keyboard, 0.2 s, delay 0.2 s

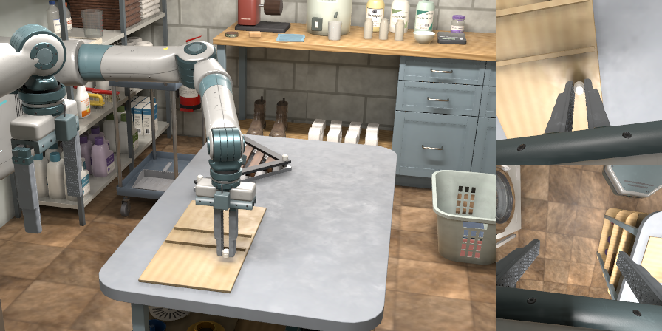R -314 491 1010, 0 100 0, 23 0 97, 128. L -44 777 1374, 0 100 0, 98 0 -22, 17. Base. Camera 815, 0 38 92, 100 -1 0

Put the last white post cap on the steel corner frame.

L> r10 w45 x17
